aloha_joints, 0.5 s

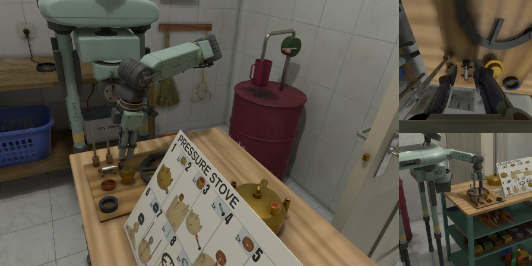R joints -76 112 70 137 50 82 -155, 493 -38 88, -11 -15 -98, 99 2 -12, 35. Torso joints 606. Base. Camera 1225 -196 563, -76 43 -49, 46 89 7
[-1.328, 1.962, 1.213, 2.395, 0.879, 1.425, -2.704, 0.29, 0.606, 0.000, 0.000, 0.000]

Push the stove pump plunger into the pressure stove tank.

[-1.327, 1.957, 1.230, 2.408, 0.892, 1.407, -2.710, 0.29, 0.606, 0.000, 0.000, 0.000]
